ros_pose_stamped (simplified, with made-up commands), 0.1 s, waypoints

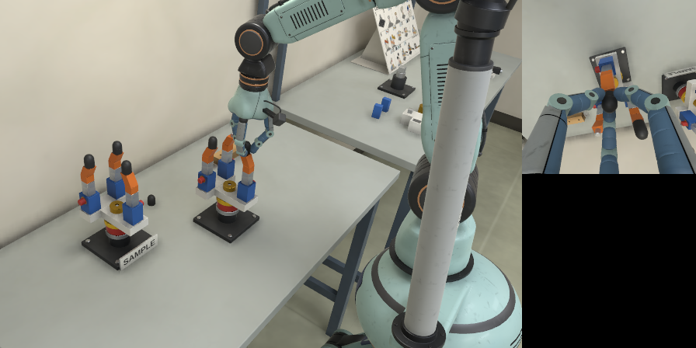R 374 77 1036, 1 0 -100, 71 71 0, 13, tips 0 -14 146, 13 8 146, -13 8 146. Base. Camera -138 848 1609, 43 -70 -57, -81 -58 11
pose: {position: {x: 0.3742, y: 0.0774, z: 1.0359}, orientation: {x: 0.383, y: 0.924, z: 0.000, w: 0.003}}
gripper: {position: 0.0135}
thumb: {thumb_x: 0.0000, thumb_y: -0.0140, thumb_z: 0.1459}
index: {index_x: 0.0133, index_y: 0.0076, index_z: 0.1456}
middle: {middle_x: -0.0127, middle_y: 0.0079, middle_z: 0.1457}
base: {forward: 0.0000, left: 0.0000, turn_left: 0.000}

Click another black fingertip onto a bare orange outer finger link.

pose: {position: {x: 0.3741, y: 0.0774, z: 1.0252}, orientation: {x: 0.383, y: 0.924, z: -0.004, w: 0.004}}
gripper: {position: 0.0000}
thumb: {thumb_x: 0.0000, thumb_y: 0.0018, thumb_z: 0.1377}
index: {index_x: -0.0061, index_y: -0.0035, index_z: 0.1334}
middle: {middle_x: 0.0078, middle_y: -0.0027, middle_z: 0.1329}
base: {forward: 0.0000, left: -0.0006, turn_left: 0.000}
